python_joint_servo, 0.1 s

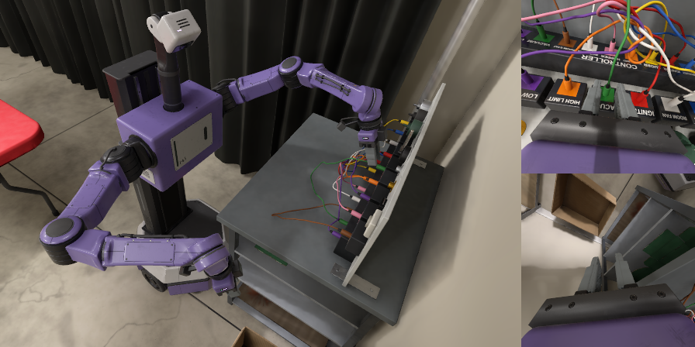R joints 106 67 81 101 -51 -93 16, 544 -296 832, 20 21 -96, -72 70 0, 27. L joints 126 32 63 61 -45 -92 56, 686 268 988, 42 2 -91, -5 100 0, 27. Torso joints 550. Base. Camera 762 -605 1674, -35 60 -72, 82 57 8
right.servo_j([1.850, 1.163, 1.419, 1.756, -0.892, -1.629, 0.273])
right.gripper.move(0.027)
left.servo_j([2.199, 0.554, 1.108, 1.065, -0.788, -1.613, 0.970])
left.gripper.move(0.027)
torso.move(0.550)
base.move(0.000, 0.000, 0.000)

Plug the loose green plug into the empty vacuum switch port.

right.servo_j([1.852, 1.163, 1.420, 1.755, -0.890, -1.632, 0.275])
left.servo_j([2.370, 0.715, 1.082, 1.385, -0.715, -1.731, 1.153])
torso.move(0.549)
